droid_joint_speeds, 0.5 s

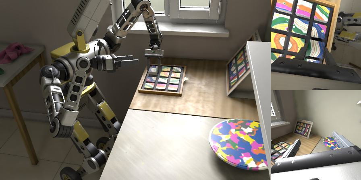R joints 64 31 -24 130 -121 68 8, 432 -43 372, 64 76 -7, 74 -60 31, 110. L joints 148 15 119 130 53 55 -173, 227 389 55, 19 -39 -90, -91 -42 0, 53. Torso joints 259. Base. Camera 1135 -866 946, -54 63 -56, 78 62 -6

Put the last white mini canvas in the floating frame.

[0.01, 0.00, 0.00, 0.00, 0.00, 0.00, 0.00, 0.00, 0.04, 0.19, 0.10, -0.02, -0.03, -0.21, 0.01, 0.54, -0.002, 0.000, 0.000, 0.000]
